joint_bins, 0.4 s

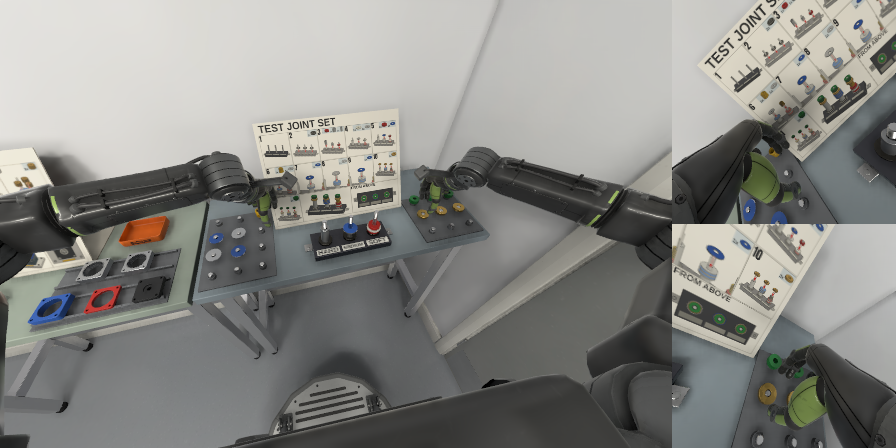R joints 82 67 -90 99 56 -58 53, 543 -373 870, 0 -1 -100, 98 -18 0, 46, tips 15 16 124, 23 77 125, 6 78 125, -10 40 66, -21 39 60. L joints 92 34 -96 104 55 -69 71, 540 86 909, 1 -1 -100, -99 12 -1, 50, tips 15 -14 125, 24 -79 126, 7 -80 126, -10 -40 66, -21 -39 59. Torso joints 365. Base. Head -10 48. Camera 100 -15 1331, 66 -12 -75, -17 -98 0

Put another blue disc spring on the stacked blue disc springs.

128 128 128 128 128 128 128 124 128 128 128 128 128 128 128 128 128 128 128 128 128 128 128 121 159 120 124 119 138 133 134 128 128 128 128 128 128 128 128 128 128 128 128 128 128 128 128 128 128 128 128 128
